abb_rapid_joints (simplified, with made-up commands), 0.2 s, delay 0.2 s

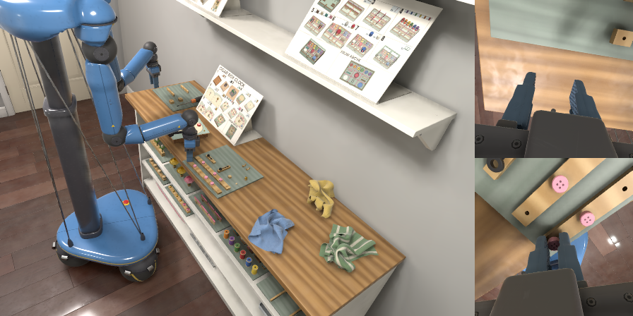R joints -4 -5 107 0 -102 15, 405 -191 839, 1 0 -100, -19 -98 0, 15. L joints 45 1 113 1 -110 -31, 336 472 904, 6 4 -100, 25 -97 -3, 44. Torso joints 730. Base. Camera 117 -1449 1862, 31 73 -61, 94 -32 10
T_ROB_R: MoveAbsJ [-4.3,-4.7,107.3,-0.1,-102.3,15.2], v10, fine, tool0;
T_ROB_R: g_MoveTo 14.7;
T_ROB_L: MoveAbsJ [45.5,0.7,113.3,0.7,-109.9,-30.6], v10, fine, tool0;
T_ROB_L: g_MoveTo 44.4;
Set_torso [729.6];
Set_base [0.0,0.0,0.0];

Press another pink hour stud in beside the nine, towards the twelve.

T_ROB_R: MoveAbsJ [-9.3,-1.5,113.6,-0.1,-111.7,22.1], v300, fine, tool0;
T_ROB_R: g_MoveTo 0.0;
T_ROB_L: MoveAbsJ [45.5,0.8,113.2,0.7,-109.8,-30.5], v10, fine, tool0;
Set_base [-0.1,-0.1,0.0];
